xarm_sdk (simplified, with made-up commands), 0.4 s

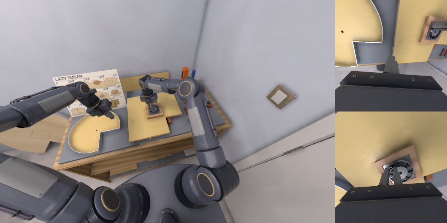R 607 -25 100, -1 0 -100, -33 -94 0, 12. L 495 210 200, 0 -26 -96, 2 -96 26, 0. Base. Head -14 52. Camera 47 -17 739, 60 -15 -79, -24 -97 0
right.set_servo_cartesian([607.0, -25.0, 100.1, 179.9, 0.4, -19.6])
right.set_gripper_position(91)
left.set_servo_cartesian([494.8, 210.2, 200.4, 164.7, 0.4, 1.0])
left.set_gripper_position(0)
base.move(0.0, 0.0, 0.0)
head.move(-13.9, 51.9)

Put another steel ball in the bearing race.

right.set_servo_cartesian([605.9, -28.8, 103.2, 179.9, 0.4, -19.6])
right.set_gripper_position(176)
left.set_servo_cartesian([494.7, 210.4, 200.4, 164.7, 0.5, 1.0])
left.set_gripper_position(2)
base.move(0.2, -0.1, 0.0)
